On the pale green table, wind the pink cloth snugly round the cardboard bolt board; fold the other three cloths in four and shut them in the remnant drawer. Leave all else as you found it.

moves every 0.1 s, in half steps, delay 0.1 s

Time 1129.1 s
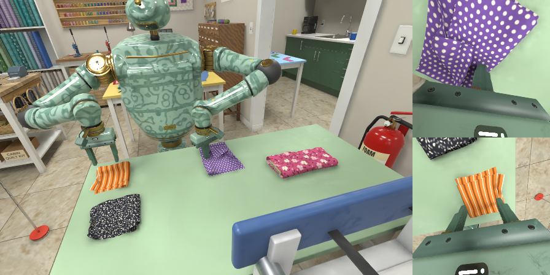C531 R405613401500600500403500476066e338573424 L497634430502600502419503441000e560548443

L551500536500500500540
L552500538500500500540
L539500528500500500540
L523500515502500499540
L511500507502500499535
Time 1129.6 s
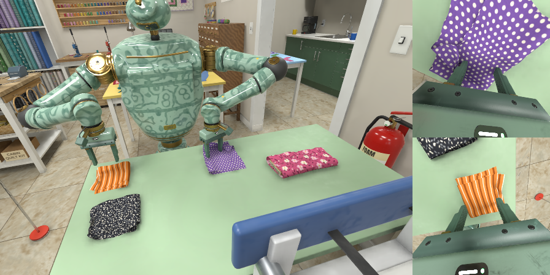C531 R405613401500600500403500476066e338573424 L507634437502600501419502441075e569547452

hold
hold
hold
hold
L501476502
L501452502499502498500
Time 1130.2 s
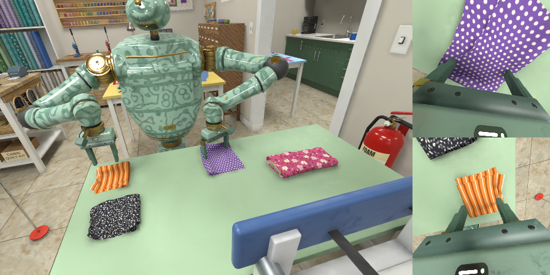C531 R405613401500600500403500476066e338573424 L508633438502600502419503441110e570547454

L498446501500504500500
L498450501500508500500
L499456496500518500500
L500460490500524503500
L500462487500526503500
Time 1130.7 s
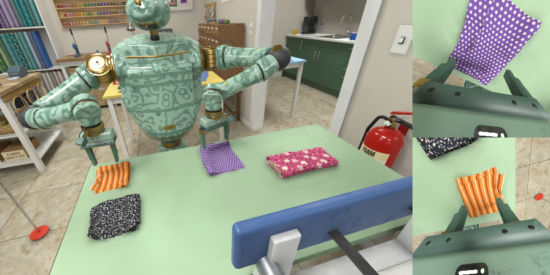C531 R405613401500600500403500476066e338573424 L508620437502600501413502450110e572538455

L500466487498524501500
L500480490498516501500
hold
hold
hold
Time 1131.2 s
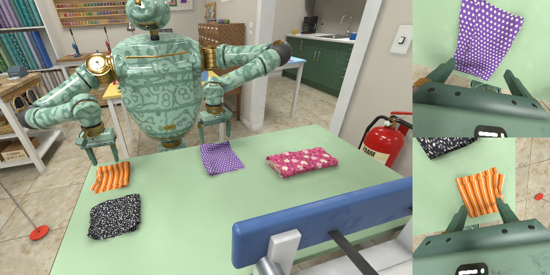C531 R405613401500600500403500476066e338573424 L508614435500600500407500463110e573534457

R515496480500500500490e520510486 L512514508506506501460
R530492457e539514468 L523528515510514502460
R537494451 L524532516511518504460
R537496451 L519528513510518502487
R534498451 L510524512506510501500
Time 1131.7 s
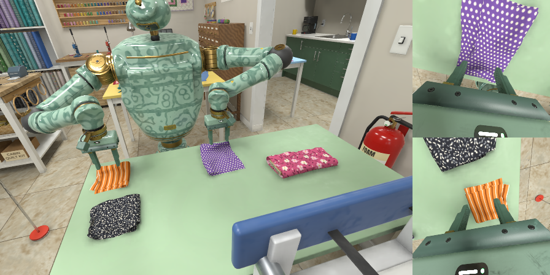C531 R412612393500600501403500476056e344575418 L512620438498600507404500473058e575538460

R534500451 L503522510
R536502452498500501500 L501520507
R536504452e551512476 L501520507
R537504454e553514479 L499518508
R537506454498500501500e554510481 L498518510
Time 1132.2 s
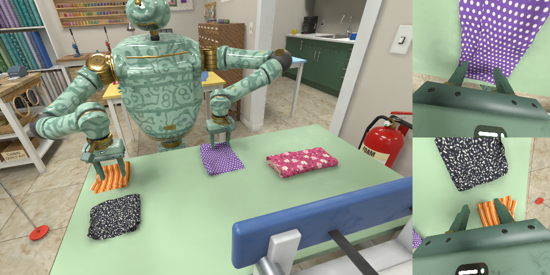C531 R421613379499600501403499476056e358577410 L513626440498600509403501476058e576542461

R537506454e554508484 L497518515
R537508457497500503500e555508485 L495516519
R537510457 L494514524
R538512455498500501500 L495516525
R538514455497500503500 L495518528
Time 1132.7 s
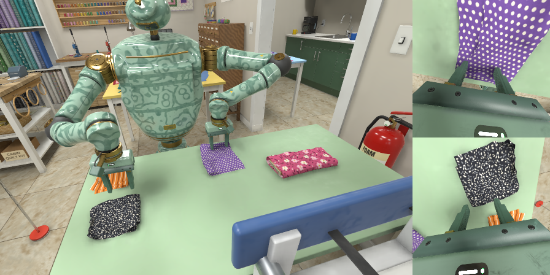C531 R432615366497600500403497476056e373578405 L512631445499600508403501476058e576546461

R535512461497500503500 L493518526
R522508477498500501500 L496510517
L498502507
hold
hold
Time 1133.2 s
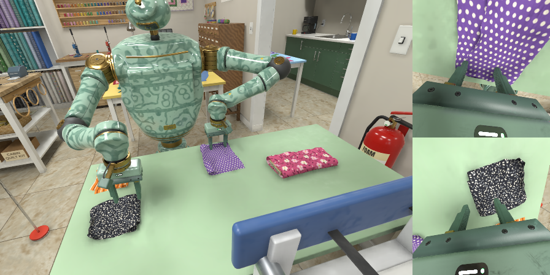C531 R438617359495600499403495476056e385579403 L511634449498600508403501476058e576549462

hold
L500468497498504501500
L501438492497510500500
L500432482494518499500
L500436469492526499500
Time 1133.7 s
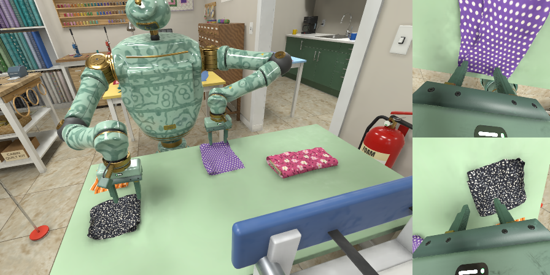C531 R438617359495600499403495476056e385579403 L511625448499600507402500481058e577545463

L500440453492530499500
L501448448493528498500
L500468466496516498500
L498490488497504500500
hold
